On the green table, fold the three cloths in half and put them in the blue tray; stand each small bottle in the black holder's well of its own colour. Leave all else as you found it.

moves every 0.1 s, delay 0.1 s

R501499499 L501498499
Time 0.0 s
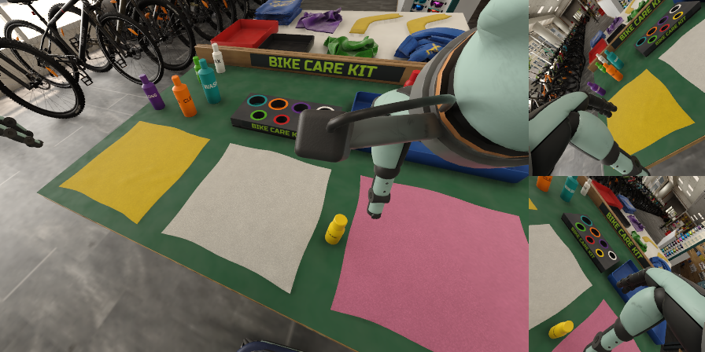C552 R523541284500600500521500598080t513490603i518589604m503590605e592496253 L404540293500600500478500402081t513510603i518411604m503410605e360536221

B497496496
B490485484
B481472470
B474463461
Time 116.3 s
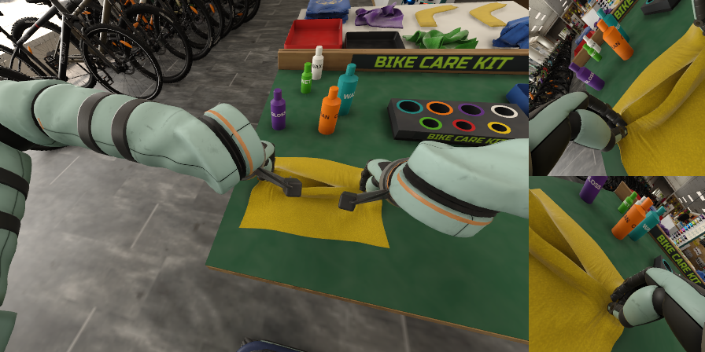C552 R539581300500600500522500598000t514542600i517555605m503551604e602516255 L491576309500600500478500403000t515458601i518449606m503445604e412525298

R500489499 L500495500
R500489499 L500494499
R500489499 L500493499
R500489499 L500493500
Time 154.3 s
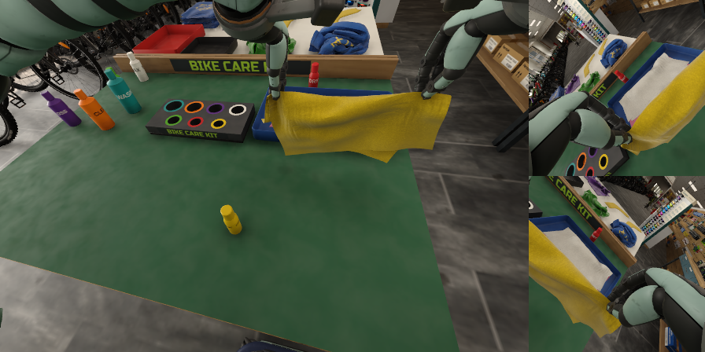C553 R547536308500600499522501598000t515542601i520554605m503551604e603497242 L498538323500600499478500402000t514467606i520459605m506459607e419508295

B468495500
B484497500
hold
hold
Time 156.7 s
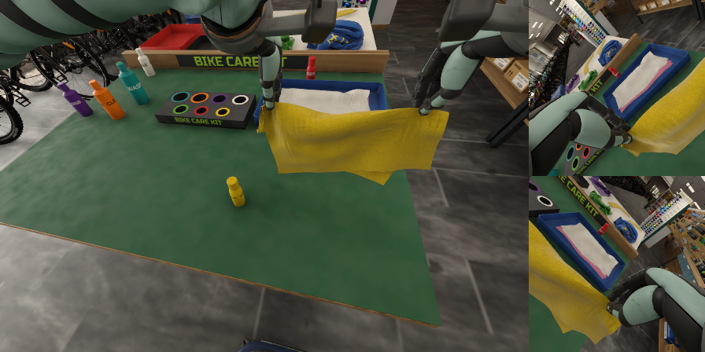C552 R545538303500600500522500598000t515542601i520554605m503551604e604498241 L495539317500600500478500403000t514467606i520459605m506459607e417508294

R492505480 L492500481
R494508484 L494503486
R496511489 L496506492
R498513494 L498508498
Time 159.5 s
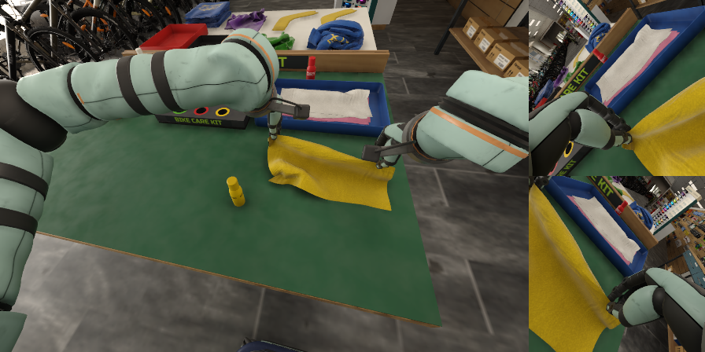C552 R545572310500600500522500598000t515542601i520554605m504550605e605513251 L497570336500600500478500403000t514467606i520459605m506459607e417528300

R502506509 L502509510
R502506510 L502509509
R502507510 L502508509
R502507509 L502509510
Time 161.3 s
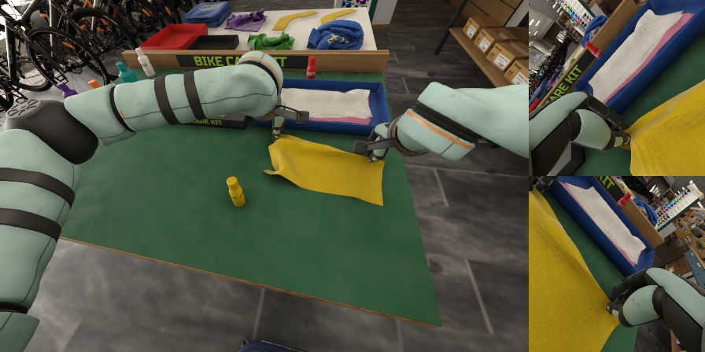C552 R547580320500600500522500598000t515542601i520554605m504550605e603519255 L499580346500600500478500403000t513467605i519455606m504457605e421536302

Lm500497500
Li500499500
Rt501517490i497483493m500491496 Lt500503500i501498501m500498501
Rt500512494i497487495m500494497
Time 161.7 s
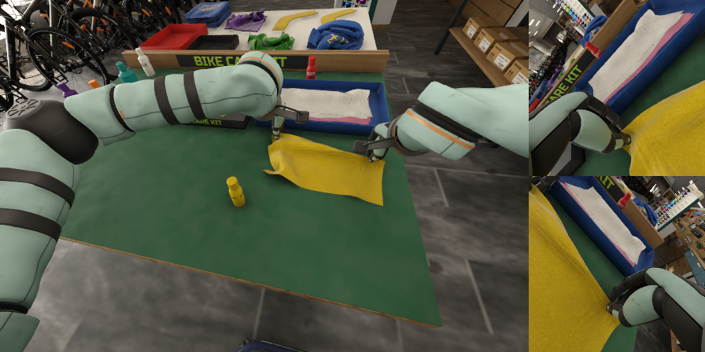C552 R547580320500600500522500598000t515542601i520554605m504550605e603519256 L499580346500600500478500403003t513468604i517452605m504452605e421536302

R500498499t500509496i498488496m500495498 Lt500503500i500498500m500497500
Rt500504498i500490497m501496498 L500497499t500504500i500496500m500496500
R500498500t499493502i500495499m501500500 Lt500502500i500498500m500498500
R500497500t499483503i500501500m500505500 L500497499t500505500i500495500m500495500
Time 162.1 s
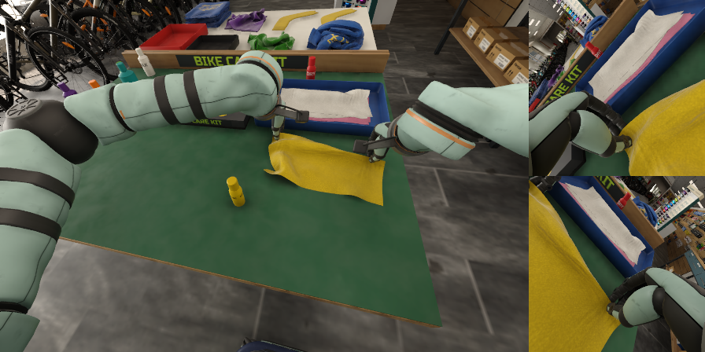C552 R548580320500600500522500598000t514541601i518554605m504550605e603518255 L499579346500600500478500403011t512472604i518449605m503449605e421536302

R500497500i500500501m500503500 L500496498t500502500i500498500m500498500
R500494500t499484502i500506501m500507501 L500493498t500506500i500494500m500494500
R500491500t500494501i500502500m500502500 L499489498t500502500i500498500m500498500
R500489499t500493500i500506500m500506500 L499485498t500507500i500494500m500494500
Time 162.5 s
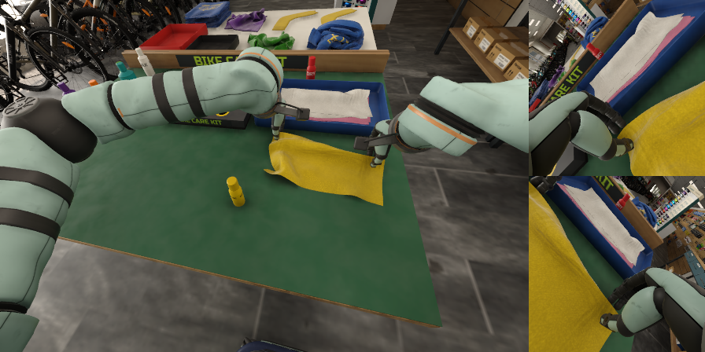C552 R548578321500600500522500598019t513523604i518555606m504556605e603518255 L499578346500600500478500403020t512477604i518445605m503444605e421535302

R499487498t500499500i500502500m500502500 L499483498t500502500i500498500m500499500
R498486496t500494500i500507500m500507500 L499483495500499500500t500507500i500493500m500494500
R498488493t500498500i500502500m500502500 L498484490t500502500i500498500m500499500
R497491489t500493500i500506500m500506500 L496487481t500507500i500494500m500493500
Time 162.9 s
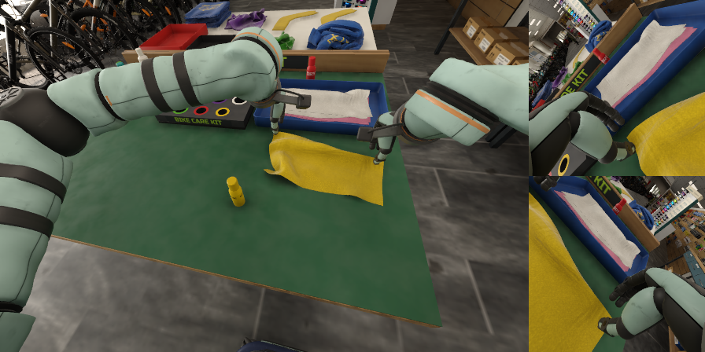C552 R547573320500600500522500598029t513519604i518561605m504561605e603516254 L498571345500600500478500402030t512482604i518439606m503440605e421531302

R495494486t500498500i500501500m500501500 L496491474t501502500i500499500m500498500
R494497484t500493500i500506500m500506500 L495494471t501507500i500494500m500493500
R494498482t500498500i500502500m500502500 L495496470t500502500i500499500m500499500
R494499482t500494500i500506500m500506500 L495496470t500506500i500494500m500494500
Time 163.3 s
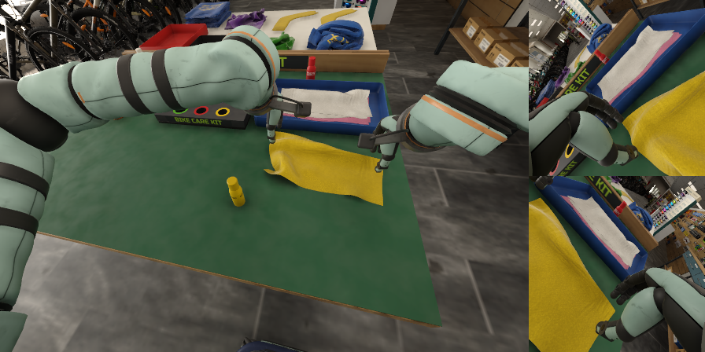C552 R545572314500600501522499598039t513514604i518565605m504565605e604514253 L497568334500600501478501402040t513487604i518435606m503434605e417528300

R494499482t500498500i500502500m500502500 L495496471t500501500i500498500m500499500
R495498483t500494500i500506500m500506500 L495496472t500506500i500494500m500494500
R495498484t500498500i500502500m500502500 L496496474t500502500i500498500m500498500
R496499488t500496500i500504500m500504500 L497497481t500504500i500496500m500496500
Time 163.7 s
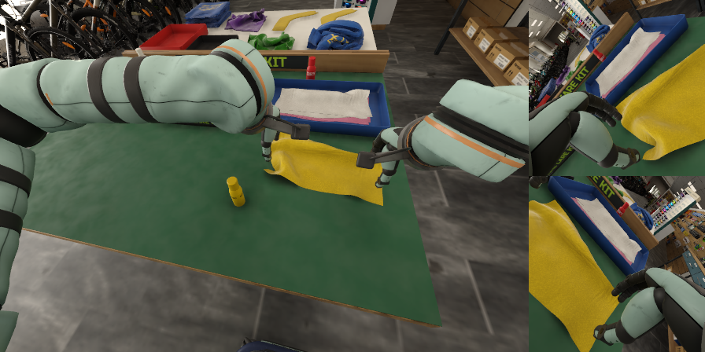C552 R543572307500600501522499598048t512509604i518570606m504570605e604512252 L495567322500600501478501402048t513491605i518430606m503430606e414524299

R498499493 L498498488t500503500
R499499496 L499498494
hold
hold
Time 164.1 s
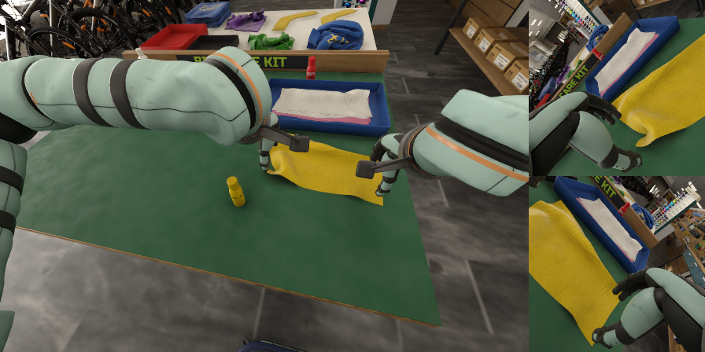C552 R542572304500600500522500598053t512506604i518573606m504573605e604512251 L494567317500600500479500402054t513494605i518428606m503428605e413522298

hold
R500499499 L500500499t500498500m500501500
R501500499t500501500i500498500m500498500 L500502499t500493500i500503500m500502500
R502502500t501504500m500499500 L499506499t500496500m500503500
R503504500t500503500m500498500 L499508499t500497500i500502500
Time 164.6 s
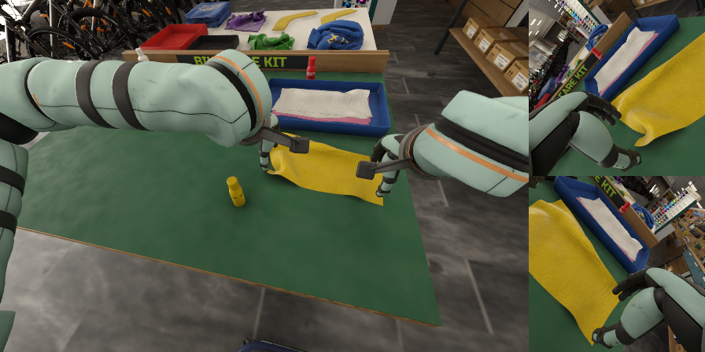C552 R542572304500600500522500598052t512507604i518572606m504572605e605512251 L494568318500600500479500402049t513491605i518429606m503429606e413522298

R503505500 L499510499m500502500
R503505500t500506500i500496500m500497500 L499511499t500496500i500504500m500505500
R503504499t501500500i499500500m500499500 L499511500t500496500m500505500
R503505499t500504500i500497500m500498500 L499511500t500496500i500504500m500505500
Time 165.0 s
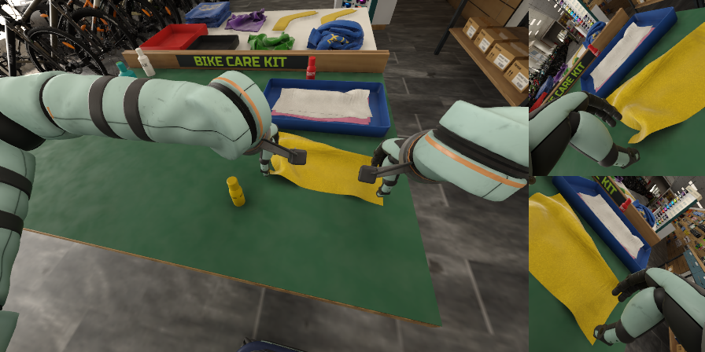C552 R544575304500600500522500598045t513511605i518569606m504570605e605514251 L493573318500600500478500402043t513488605i518432606m503433606e413525298

R502507499t500499500m500498500 L499511499t500500499i500501500m500501500
R501508499t500503500m500499500 L499511499t500496499i500504499m500502499
R500508499t500499500m500499500 L500510499t500499500i500503500m500501500
R500508499 L500508499t500498501i500502500m500502500
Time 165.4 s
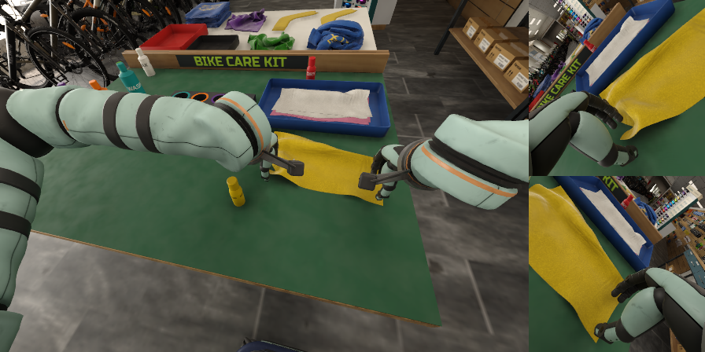C552 R545579304500600500522500598042t513513605i518567606m504568605e606515251 L493579318500600500479500402036t513485604i518436605m503436605e413529299

R500506499 L500507499t500494500i500504500m500503500
R500504499 L500505499t500500501i500501500m500501500
R499503499 L500502499t500501500
L500501499m500499500
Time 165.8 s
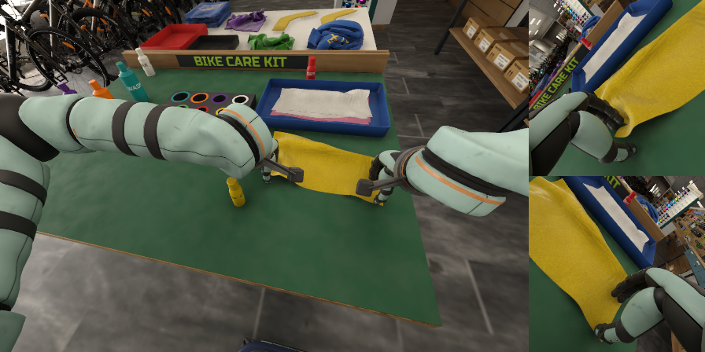C552 R545582304500600500522500598043t513511605i518567606m504568605e606517252 L493582318500600500479500402031t513482605i518439605m503438605e413531299

R500501499i500501500 Li500498500
R500501500 Lt500502500
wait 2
Rt500505500i500495500m500495500 Lt500495500i500504500m500505500
hold
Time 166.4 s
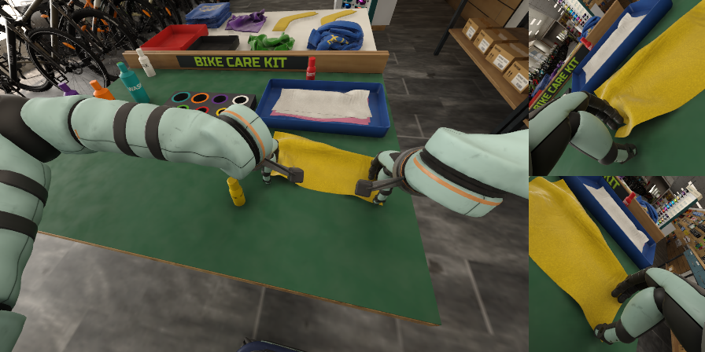C552 R545582305500600501522499598043t513511605i518567605m503568605e606518253 L493582318500600500479500402033t513483604i518438605m503438605e413532300

Ri500495500m500495500 Li500504500m500505500
Rt500505500i500495500m500495500 Lt500495500i500505500m500505500
Ri500495500m500495500 Lt500495500i500505500m500505500
Rt500505500i500495500m500495500 Lt500495500i500501500m500505500
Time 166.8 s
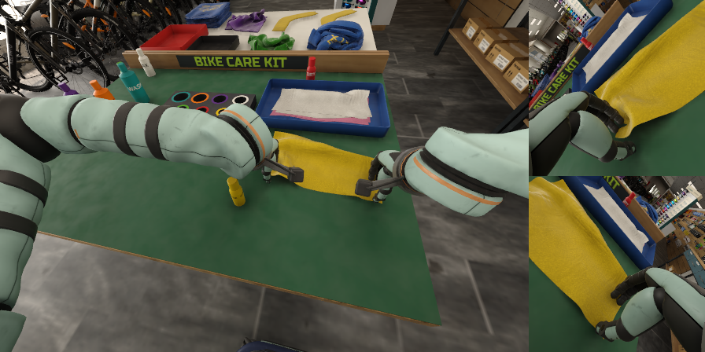C552 R545582305500600501522499598035t513515605i517564606m503563605e606518253 L493582318500600501479501402025t513479605i518439606m503444605e413532300

Rt500505500i500494500m500495500 Lt500495500m500505500
Rt500505500m500495500 Lt500495500m500505500
Rt500506500i500493500m500495500 Lt500494500m500505500
Rt500506500i500493500m500495500 Lt500493500m500505500
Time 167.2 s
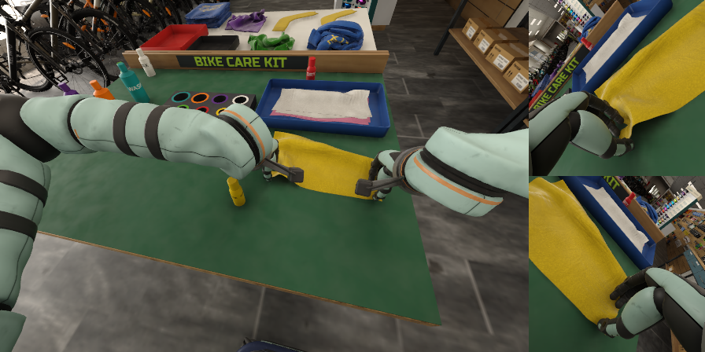C552 R545582305500600501522499598027t513519605i517561606m503557605e606518253 L493582318500600500478500402018t513475605i518439606m503450605e413531300

Rt500506500i500497500m500494500 Lt500492499m500506500
Rt500505500i500498499m500494500 Lt500491499m500506500
Rt500506500m500494500 Lt500490499m500506500
Rt500506499m500494499 Lt500490499m500506500
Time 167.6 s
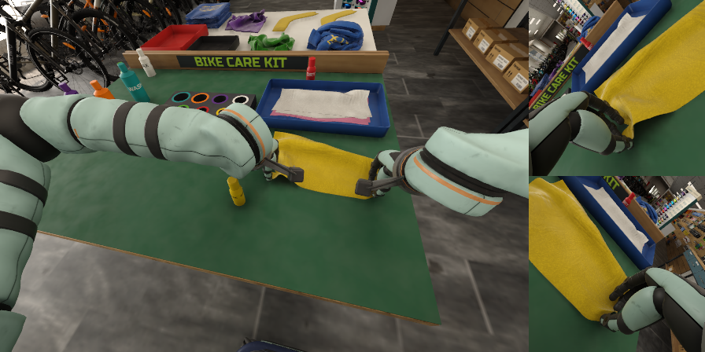C552 R545582305500600501522499598017t513525605i517560606m503550606e606518253 L493582318500600500478500402012t513473606i518440606m503457606e413531300

Rt500507500m500494500 Lt500488499
Rt500507499m500495500 Lt500487498
Rt500502499m500495500 Lt501487496i500505499m500502498
Rm500494499 Lt501483495i500509499m501503498
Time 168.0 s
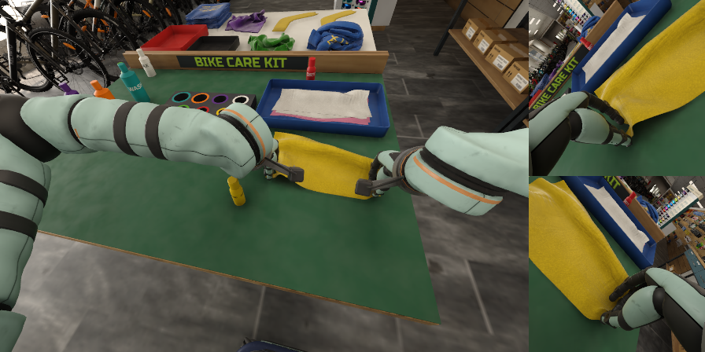C552 R545582305500600500522500598011t513528606i517558605m503544606e606518253 L494582318500600500478500402005t512468606i518440606m503462606e414532300

Rt500506499i500499500m500498499 Lt501483495i500509499m501504498
Rt500510497i500496499m500498498 Li500506499
Rt501514496i500495499m500498498 Lt501488496
Ri500495499 Li500502499
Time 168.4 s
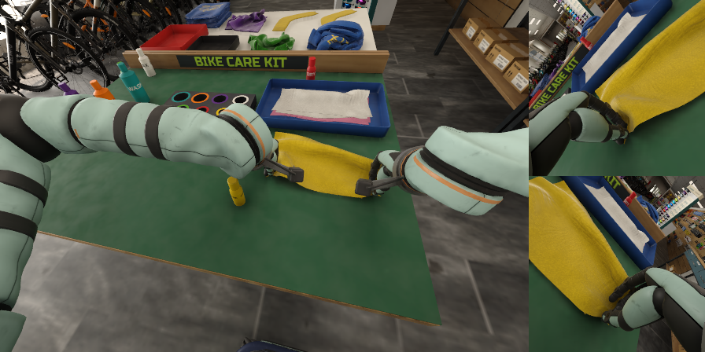C552 R545582305500600500522500598005t513532604i517556605m503542605e606518253 L493582318500600500478500402000t514460604i518449604m504463605e413532300

hold
Rt500506498
hold
hold
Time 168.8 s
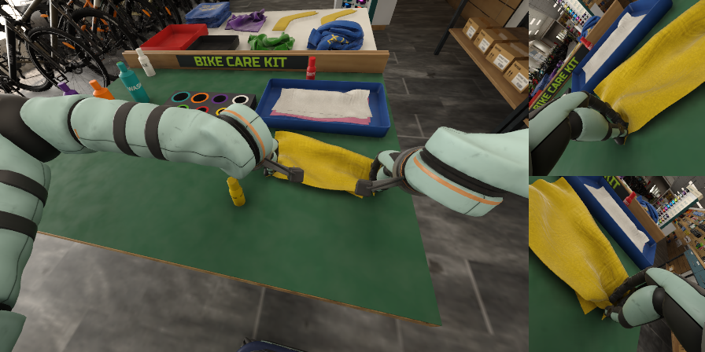C552 R545582305500600501522499598000t514537603i517555605m503542605e606518253 L493582318500600500478500402000t514458604i518449604m504463605e413531300

Rm501497499
hold
hold
Ri500497499
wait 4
R500500499
Rt500510496i500494499m500495498 Lt500488495i500506498m500504498
Rt500514494i500491498m500494497 Lt501484493i499508497m500505497
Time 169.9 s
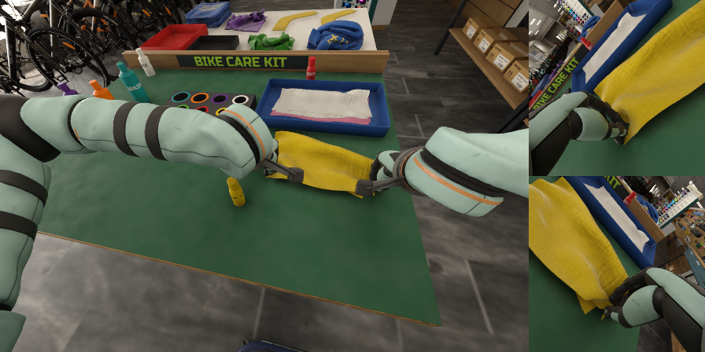C552 R545582305500600500522499598000t515537603i518554604m504542605e606517252 L493582318500600500478500402000t514457604i518448604m504464605e413531300

hold
Rt500514494i499491497m501494497 Lt501485493
L499499499i500509497
Rt500514494
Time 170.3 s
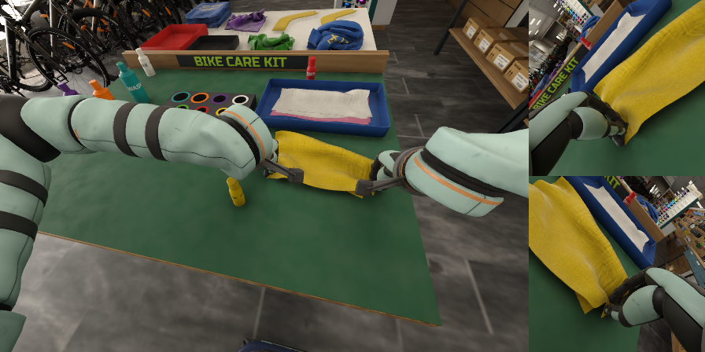C552 R545582305500600501522499598000t515538603i517553605m504542605e606517252 L493582318500600500478500402000t514454603i517448604m504466603e413532300

Ri500491497m500493497
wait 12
R500498499 L500498499
R500497499 L500496499
R500494499 L500493499
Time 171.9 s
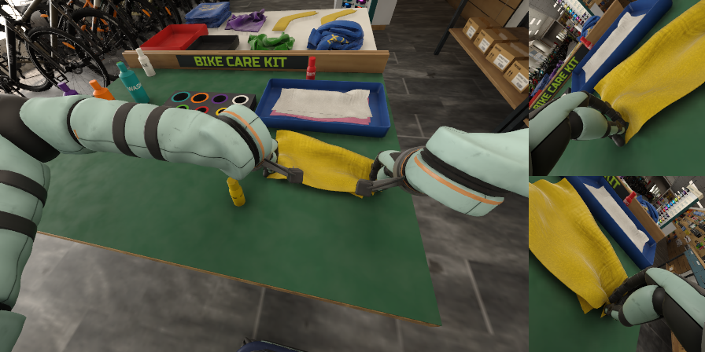C552 R545582305500600500522500598000t515538603i518553605m504542605e606517252 L493582318500600500479500402000t514453603i518448604m504466603e413531300

R499491499 L500491499
R499490499 L500490499
R500491499 L500491499
R500491499 L500491499
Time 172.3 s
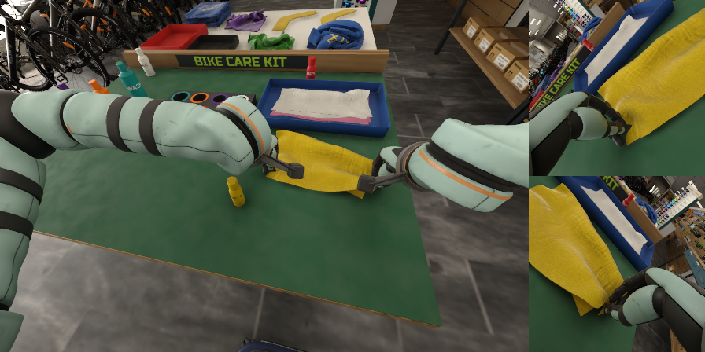C552 R545579304500600500522500598000t515538603i518553604m504542606e606516251 L493579318500600500478500402000t514453603i518448604m504466603e413529299

R500491499 L500491499
R500493499 L500492499t501492494i499508497m500498499
R500495499 L500494499
Lt501490493i499509497
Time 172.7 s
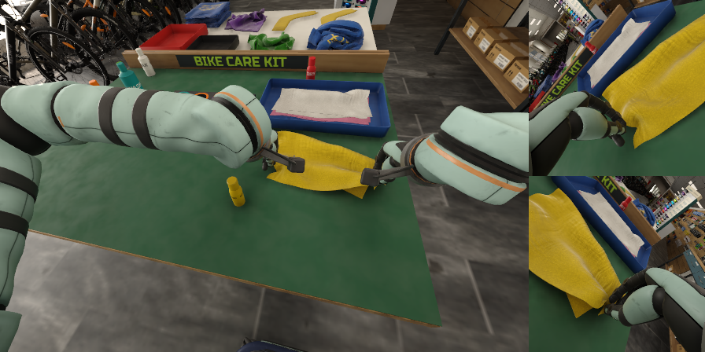C552 R545576304500600500522500598000t515538603i518553604m504542606e606514251 L493576318500600500478500402000t514454602i518448604m504466603e413527299

Lt500497498i499504499m500497501
Lt499506502i500499501m499494503
Li500499501
hold
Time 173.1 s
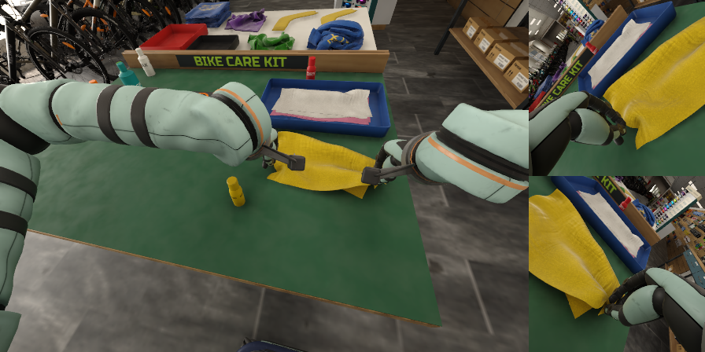C552 R545576304500600500522500598000t515538603i518553604m504542606e606514250 L493575318500600500478500402000t514456602i518447605m504464602e413527299

Lt499505501i500502500m500496502
L501498499t498509501i500504500m500493501
L503498500t498513501m500490501
L504498500t498510501i500503500m500492501
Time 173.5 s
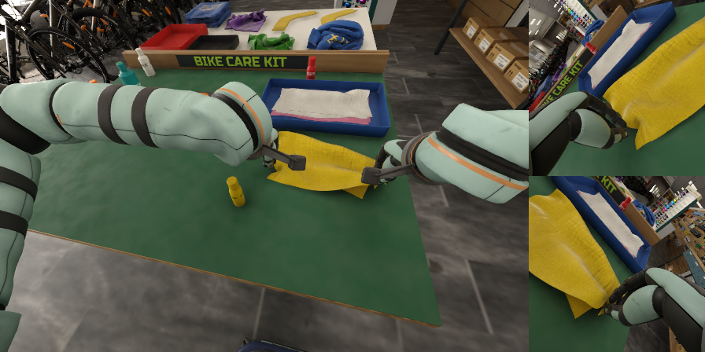C552 R545576304500600500522500598000t515538603i518553604m504542606e606514250 L494575318500600500479500402000t514462603i518449605m504458604e413527299

L504498500t499510501i500498500m500491501
L504497499t500505501i500498500m500496501
L505497499t501507500i500494500m500493500
L505498500t501503500i500498500m500497500
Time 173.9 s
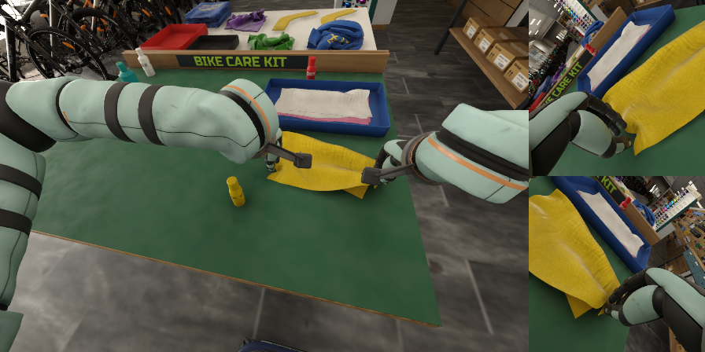C552 R545576304500600500522500598000t515538603i518553604m504542606e606514250 L496575318500600500478500402012t512473604i518448605m504449605e415527299

L504498500t500507500i500494500m500493500
L504497500t500503500i500497500m500498500
L505498500t500508500i500493500m500493500
L505499499t500502500i500498500m500498500
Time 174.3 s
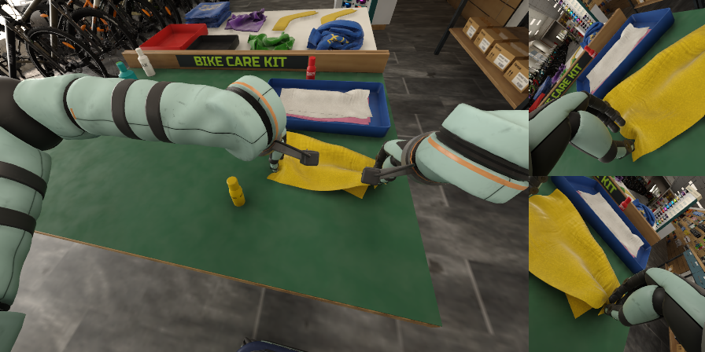C552 R545576304500600500522500598000t515538603i518553604m504542606e606514250 L498574319500600500479500402023t513478604i518443605m503443605e417527300

L505502499t500505500i500496500m500496500
L505505498
L503508498m500498500
L501509499
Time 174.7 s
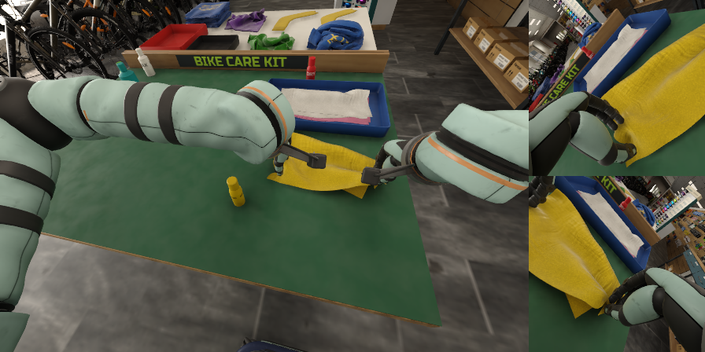C552 R545576304500600500522500598000t515538603i518553604m504542606e606514250 L500576319500600500478500402032t512483604i518439605m503439605e420528301

L500508499
L500507499
L500506499
L500505499
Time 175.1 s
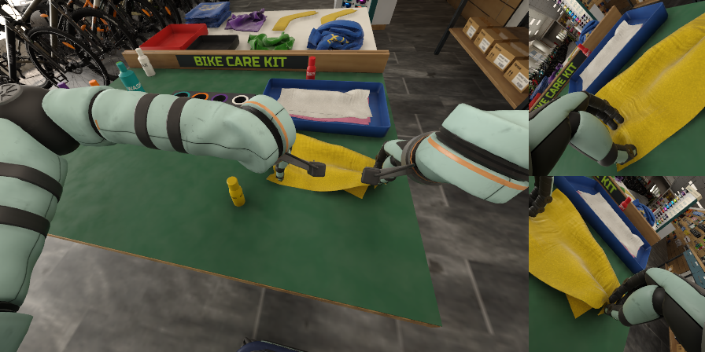C552 R545576304500600500522500598000t515538603i518553604m504542606e606514250 L500581319500600500479500402033t512484604i518438605m503438605e420530301

L500503499
L500501499
hold
Li499499500m500499500
